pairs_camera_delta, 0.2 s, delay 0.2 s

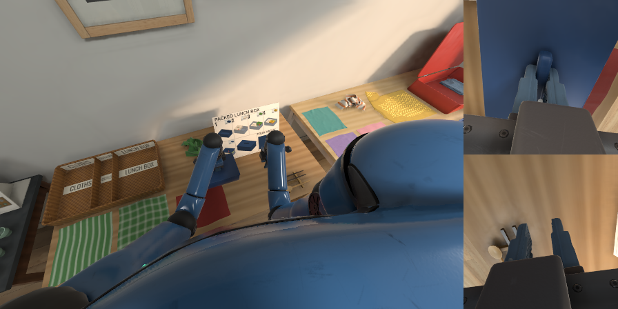R 187 49 856, 0 52 86, -27 -82 50, 27. L -76 68 807, 0 53 85, 31 81 -50, 13. Base. Camera 1661, 0 -52 -85

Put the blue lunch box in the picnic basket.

R: position x=+0 y=+0 z=+0 | L: position x=+0 y=-1 z=-2 grip=-13 | base forward=+1 left=+8 turn_left=+0.0
